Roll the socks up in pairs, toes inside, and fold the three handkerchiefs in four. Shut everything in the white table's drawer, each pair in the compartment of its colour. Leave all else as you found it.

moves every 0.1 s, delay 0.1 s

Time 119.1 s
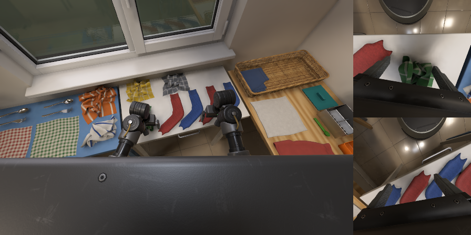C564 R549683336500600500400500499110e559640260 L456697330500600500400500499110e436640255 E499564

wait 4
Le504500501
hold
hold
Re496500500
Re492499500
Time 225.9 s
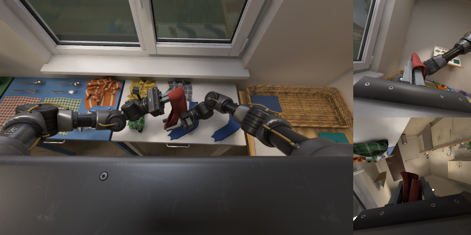C564 R483665320407505464536500407041e572618304 L501614334591463516515493401004e386605300 E500564

R502500503 L500502500483507497500
R502499502500502500497 L500502500483507497500
R502499502500502500500 L500502500483507497500
R503500502500502500497 L501501499483507497500
R502500502 L500502500483507497500
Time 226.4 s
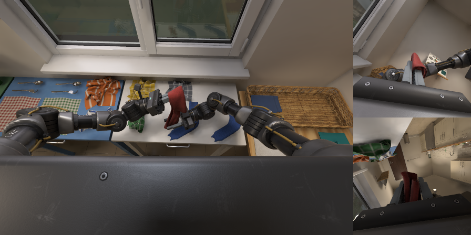C564 R484664321406505466534500406035e575619302 L501615334591463516502465407004e386607298 E500564

R502500502500502500497 L500502500483506497500
R502500502500502500500 L500502500483506497500
R502500502500502500497 L500502500483507497500e501502499
R502500502500502500500 L500502500482507497500
R502500502500502500497 L500502500483507497500
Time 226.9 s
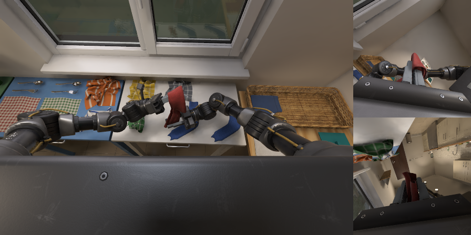C564 R485664323405505470530500405026e577620300 L501616334591463516487435425004e387609296 E500564

R501500502500502500500 L500502500483507497500
R501500502500502500497 L500502500483507497500
R502500502500502500500 L500502499483507497500
R502500502500502500497 L500502499482507496500
L500502500482507497500
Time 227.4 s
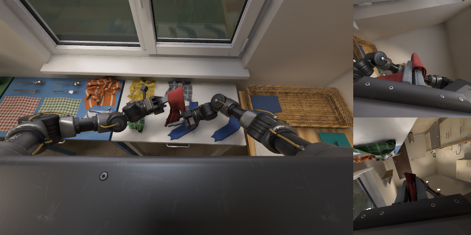C564 R486664324404505473527500404017e579621298 L501617334591463516474416452004e387611294 E500564

R501499501500501500497 L500502500483507497500
R501500502500502500500 L500503500483506498500
R501500501500502500497 L500503500483506498500
R501500501 L500502500482506498500
R501500501500501500497 L500503500482506498500e499500499
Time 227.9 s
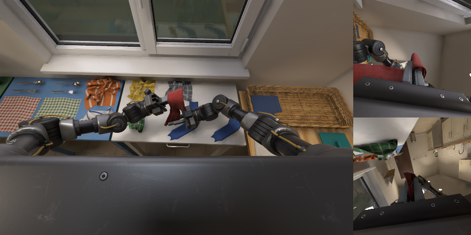C564 R487664325403505476524500403011e580622296 L501618334592464517466407485004e387612292 E500564

R501500502500502501500 L500503500482506498500
R501500501500502500497 L500503500483506498500
R501499501 L500503500483506498500
R501499501500501500500 L500503500482506498500
R501500502500502500500 L500503500482506498500
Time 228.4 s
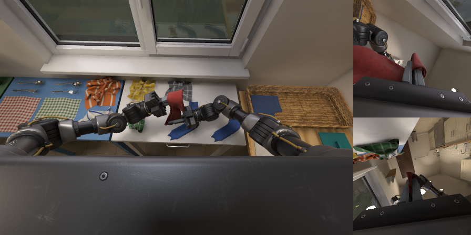C564 R487664325403505478522500402004e581623295 L501620334592466519463409520004e386613291 E500564

R501501501500502500500 L500503500483506498500
R501500501500502500506 L500503500482506498500
L500504500482506498500
R501500501500501500500 L500503500483506498500
R501500501500501500500 L500503499482507498500
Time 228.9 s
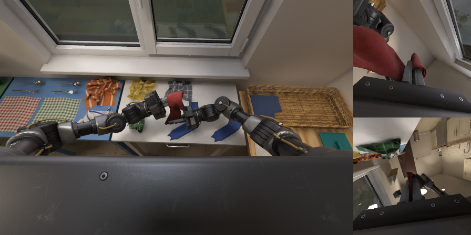C564 R488664326402505481519500402005e582624293 L501622334593469519464423552004e386614289 E500564

R501500501500502500500 L500503500482506498500
L500504500483506498500
R500500500500502500500 L500503500483506498500
R500500501 L500503499482506498500
L500503499484505498500e500499501
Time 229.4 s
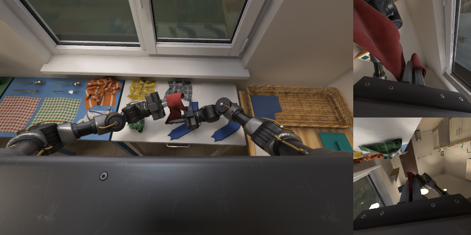C564 R488664326401505484516500401005e583625291 L501624334594471518468443576004e386615287 E500564

R500500501500501501500 L500502500489504499500
L500501501493503499500
L500501500
hold
hold
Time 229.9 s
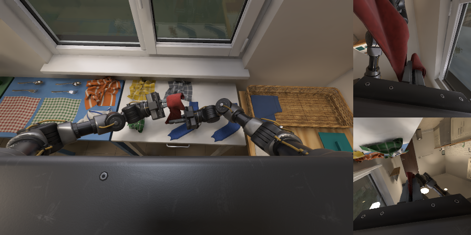C564 R488665327401505485515500401005e583625291 L501625334594472517472459587004e386615287 E500564

hold
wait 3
L500501500496501501500
R501499500 L500502500491502501500
R502499500 L500503500486502500500
R502500501 L500504499483503500500
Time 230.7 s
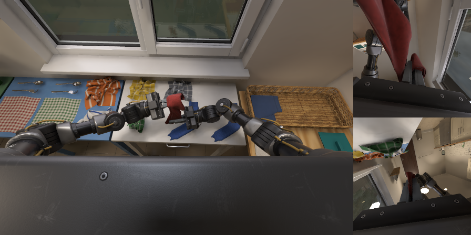C564 R488664327401505485515500401005e583625291 L501625334595474518474464590004e385615287 E500564

R502500501 L500504500482503501500
R502500500 L500503500482503501500
R502500500 L500504500482503501500
R502500501500500499500 L500504500482504500500
R502500501 L500504500482504500500
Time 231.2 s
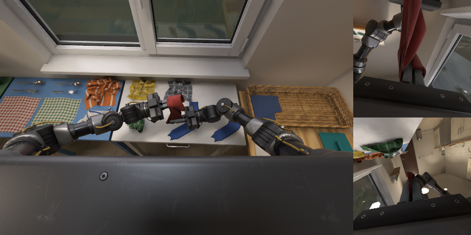C564 R489664327401505485515500401005e584625291 L501628334596482520479498598004e384615286 E500564

R502500501 L500505500482503501500
R502500500501501500500 L500504500482503501500
R502500500 L500504499482503500500
R502500500 L500504499482503500500
R502500501 L500504499482503501500
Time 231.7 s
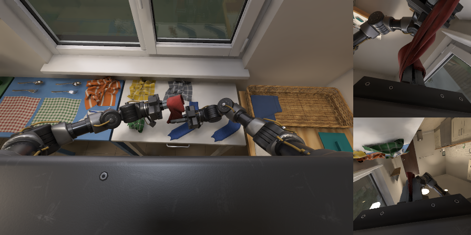C564 R490664327401506486514500401005e585625290 L501630334598489519485531594004e383615285 E500564

R502500501 L500503500482502501500
R502500501 L500503500482501500500
R502500500 L500504500482500499500e499499500
R502500500 L500504500482500499500
R502500500 L500503500482500500500
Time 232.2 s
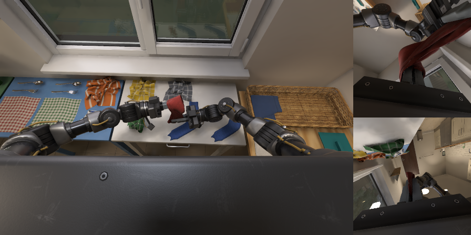C564 R491664328401506486514500401005e585624291 L501632334598495519487560579004e383614285 E500564

R502500501 L500504500481500500500
R502500501 L500504500481500500500
R502500501 L500503500482501500500
R502500501 L500503500482501500500
R502500501 L500503500482500500500
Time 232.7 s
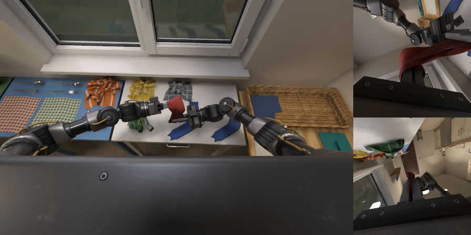C564 R492664328401506486514500401005e586624291 L501634334598502519488583554004e383615285 E500564

R502500500 L500503500482500500500
R502500500 L500503499483500499500
L500502499486500500500
R501500501 L500501500490500500500
L500500500495500500500
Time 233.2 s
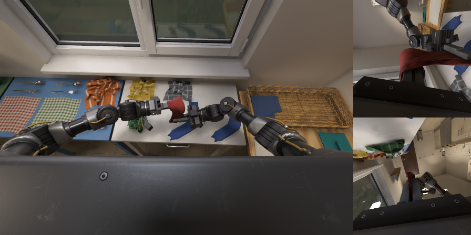C564 R493664328401506486514500401005e586624291 L501636334598507518488595527004e383615285 E500564

hold
hold
hold
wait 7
R497500503504500501500 L499501500497500499500
R494500506509499502500 L498502499493500499500
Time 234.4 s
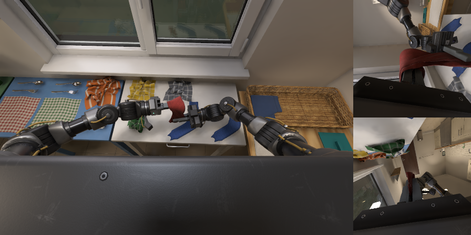C564 R493664329401506486514501401005e586624291 L501636334598507518488596525004e383615285 E500564

R491500509514499502500 L498504498491500498500
R490501511517499502500 L497505498489499498500
R490500511519499503500 L497505498488499498500
R491499511519499503500 L497505498489499498500
R493499510519500503500 L498505498490499498500e499501498
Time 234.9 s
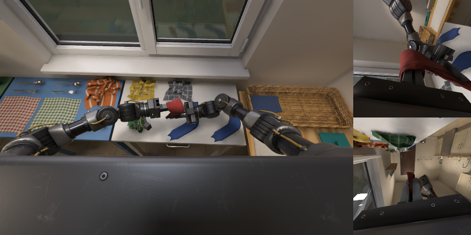C564 R488665334401505485516530406005e582621298 L500638333598507518492599507004e383616283 E500564

R494498510519500503500 L498505497490499498500
R495498510518500503500 L497505498490499498500
R496496510518500502500 L497505498490499498500
R496496509519500502500 L497505498490499498500
R497495508519500503500 L498506497490498498500
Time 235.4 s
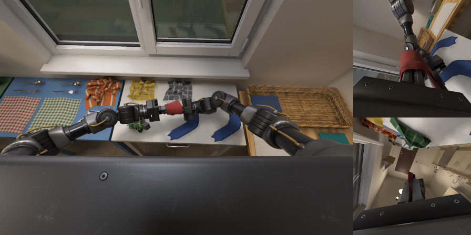C564 R485663339401505487514560422005e579618302 L499641332598507518495599488004e383617281 E500564

R497495508519500503500 L498506498490498498500
R497496507519500502500 L498506499490499499500
R496496507518500502500 L497507500490499499500
R496495507518500502500 L497507500490498499500
R496495506519500502500 L497507499490498498500
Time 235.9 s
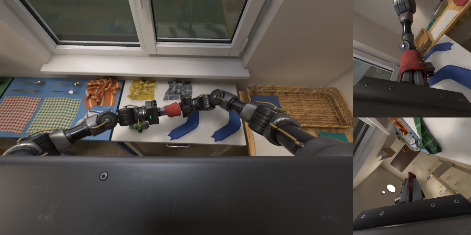C564 R483661343401505488511584447005e579616304 L497645332598508520498595470004e383618278 E500564

R496497504519500502500 L497507499490499498500
R496497503519500502500 L497508499490499499500
R497498502518500502500 L497508499490499499500
R497498501518500502500 L497509499490498499500
R496498500519499502500 L497509499490498499500
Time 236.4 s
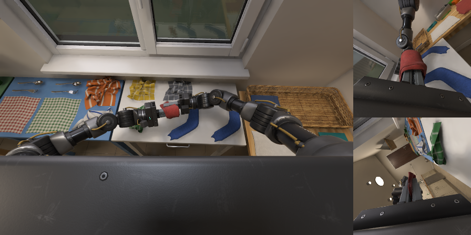C564 R481659345401506489508597476005e580614305 L496648332597509521502590456004e383620276 E500564

R497499501519499501500 L496510499490499498500
R497499501518500501500 L496510499490499498500
R498499501514500501500 L497508499492499499500
R499499501510500501500 L498505498495499500500
L499503498497499500500
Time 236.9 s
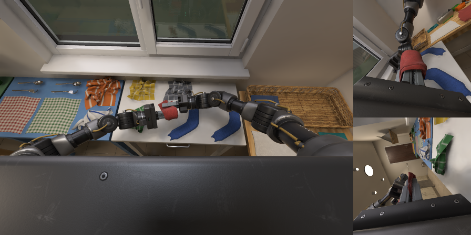C564 R479659345401506490506599510005e581614306 L494653332597510523506580441004e384621274 E500564

R500500501
hold
hold
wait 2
R500501501504500500500 L499504498497500500500
R499502500509500500500 L498508499494500500500
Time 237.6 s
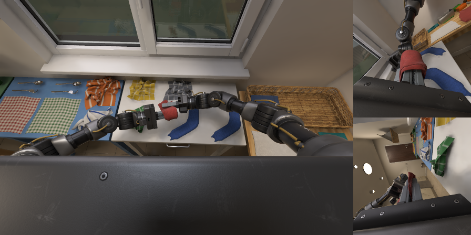C564 R479659345401506490505599512005e581614306 L494653332597510523506580440004e384621274 E500564

R498504500513500500500 L497511499491499499500e500499502
R498505500515500500500 L496512499490499499500e501500501
R497506500516500500500 L496513500489499500500
R497506499516500500500 L496514500489499500500
R498506500516500501500 L496514500490498500500
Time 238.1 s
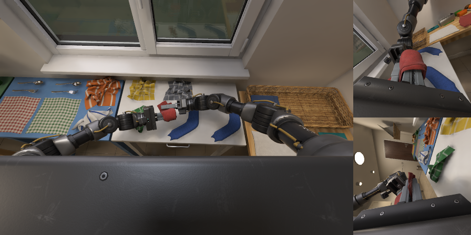C564 R478662344401509492505592538005e580614306 L492659333596513523509568428004e385622274 E500564

R498507500517500501500 L496514500490498500500
R497507500517499500500 L497513500489498500500e506507492
R497507500517499500500 L496513500489498500500e508509490
R497508501517499500500 L496514500490498501500e509509490
R496510501517500500500 L495515500490498501500e509508492
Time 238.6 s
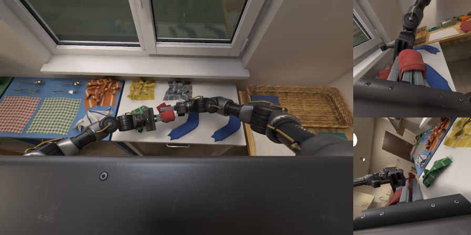C564 R477666343401510494504576564005e579614306 L490665334595516525512554417004e388625271 E500564

R495513502516500499500 L494518501490497502500e509507494
R494517503516500497500 L492523503489497503500e510507496
R492521506516501496500 L490527505489497504500e513507498
R491525508515501495500 L489531507490497505500e516507501
R491527508514501494500 L489533507490498506500e518507503
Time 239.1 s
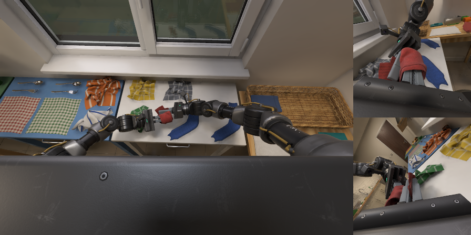C564 R473675345401515497506554584005e572616306 L486676336593524526515540410004e393629269 E500564

R491527508513502493500 L489532508490498506500e519506506
R492527508512502492500 L489533508489497507500e519505508
R493527508511502491500 L490532508490497508500e518503511
R494523507508502493500 L492527507491498508500e514500511
R496515505505501495500 L494520505493498506500e508499510
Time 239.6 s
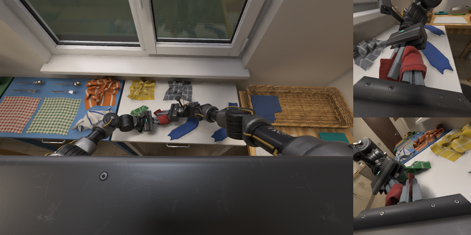C564 R469688349404527504514535593005e555618303 L482690340590536525516528405004e403631272 E500564

R498507502503501497500 L496512503
hold
hold
R500499500
hold
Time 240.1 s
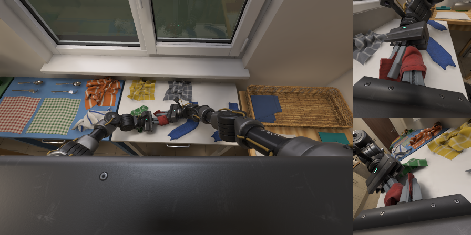C564 R468693350405531507516529594005e548618302 L481695341588541524515524404004e405631275 E500564

hold
R499500502500500500516 L498504502498498502500
R499499504500500500520 L498505503498497503500
R498498504e484497498 L498506502
R498498503e487497498 L498505502
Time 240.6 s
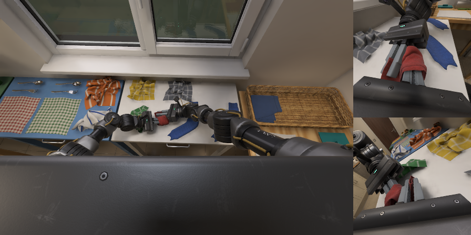C564 R468692352405531507516529594017e544618301 L480696341587543525517523404004e405631274 E500564

R498499501 L499504503
R498499502e503499502 L499504503499500501500
R499496502499500498500e529496514
R502491502501498495500e546493519
R506483502503495492503e551490520
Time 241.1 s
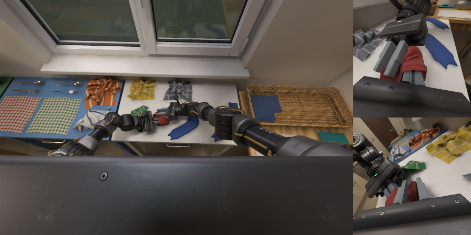C564 R468690353406533507517528594025e545617303 L480696342587543525517522404004e406631275 E500564

R509481500504494488500e548485520
R511481499504493486506
R514485497504492486500
R515489496504492486506
R516492495504492485500
